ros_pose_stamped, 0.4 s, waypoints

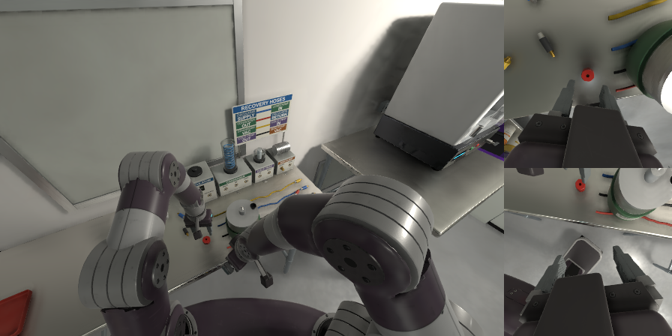R 271 55 197, 21 25 -95, 76 -65 0, 91. L 411 215 91, 0 -1 -100, 8 -100 1, 49. Base. Camera 25 4 817, 73 2 -69, 3 -100 0
right_pose: {position: {x: 0.2709, y: 0.0545, z: 0.1974}, orientation: {x: -0.897, y: -0.411, z: -0.147, w: 0.070}}
right_gripper: {position: 0.0910}
left_pose: {position: {x: 0.4108, y: 0.2146, z: 0.0914}, orientation: {x: 0.999, y: 0.042, z: 0.000, w: 0.003}}
left_gripper: {position: 0.0487}
base: {forward: 0.0000, left: 0.0000, turn_left: 0.000}

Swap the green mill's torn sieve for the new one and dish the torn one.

right_pose: {position: {x: 0.2708, y: 0.0545, z: 0.1976}, orientation: {x: -0.897, y: -0.411, z: -0.147, w: 0.070}}
left_pose: {position: {x: 0.4223, y: 0.1930, z: 0.1727}, orientation: {x: 1.000, y: -0.004, z: 0.016, w: 0.012}}
base: {forward: 0.0003, left: -0.0001, turn_left: 0.000}
